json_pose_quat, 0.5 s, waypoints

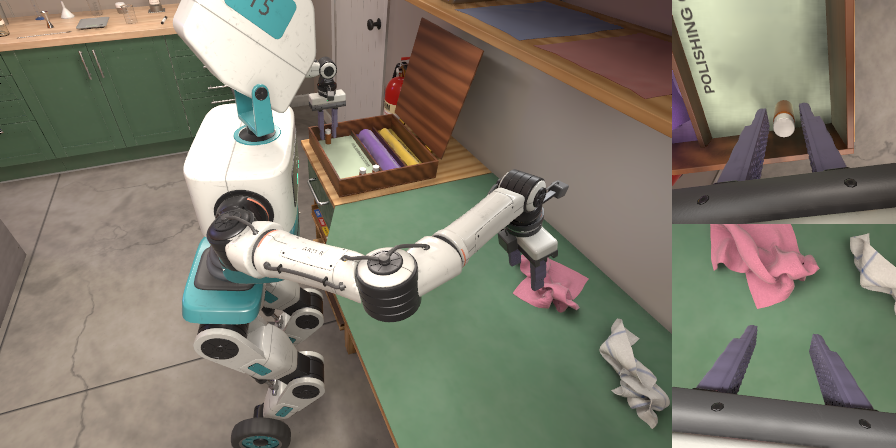R 638 -218 159, 35 11 -93, 28 -96 0, 63. L 228 620 44, 0 1 -100, -96 -28 0, 37. Base. Camera 215 -790 812, 2 75 -66, 100 -4 -1
{"right": {"position": [0.638, -0.218, 0.159], "rotation": [0.029, -0.972, -0.139, -0.186], "gripper": 0.063}, "left": {"position": [0.228, 0.620, 0.044], "rotation": [0.002, -0.800, 0.600, 0.004], "gripper": 0.037}, "base": [0.000, 0.000, 0.000]}

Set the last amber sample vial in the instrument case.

{"left": {"gripper": 0.025}}
